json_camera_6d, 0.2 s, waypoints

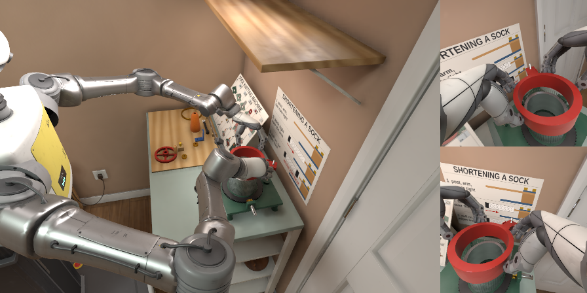R 117 90 932, 6 34 94, 99 -13 -2, 65, tips 11 6 134, 24 88 135, 6 86 135, -11 83 131. L 120 5 1028, 6 94 34, -99 0 17, 64, tips 11 -7 134, 24 -88 135, 6 -86 135, -11 -85 131. Base. Camera 898, 4 -75 -66
{"right": {"position": [0.117, 0.090, 0.932], "rotation": [-0.120, -0.930, 0.349, 0.991, -0.134, -0.019], "gripper": 0.065, "thumb": [0.011, 0.006, 0.134], "index": [0.024, 0.088, 0.135], "middle": [0.006, 0.086, 0.135], "ring": [-0.011, 0.083, 0.131]}, "left": {"position": [0.120, 0.005, 1.028], "rotation": [-0.156, 0.342, -0.927, -0.986, 0.004, 0.168], "gripper": 0.064, "thumb": [0.011, -0.007, 0.134], "index": [0.024, -0.088, 0.135], "middle": [0.006, -0.086, 0.135], "ring": [-0.011, -0.085, 0.131]}, "base": [0.000, 0.000, 0.000]}

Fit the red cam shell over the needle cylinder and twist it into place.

{"right": {"position": [0.114, 0.089, 0.939], "rotation": [-0.122, -0.930, 0.348, 0.990, -0.140, -0.026], "gripper": 0.050, "thumb": [0.012, 0.018, 0.134], "index": [0.024, 0.085, 0.136], "middle": [0.006, 0.086, 0.135], "ring": [-0.011, 0.083, 0.131]}, "left": {"position": [0.117, 0.015, 1.025], "rotation": [-0.144, 0.331, -0.933, -0.987, 0.026, 0.161], "gripper": 0.049, "thumb": [0.013, -0.020, 0.134], "index": [0.025, -0.085, 0.135], "middle": [0.006, -0.087, 0.135], "ring": [-0.011, -0.084, 0.131]}, "base": [0.000, 0.000, 0.000]}
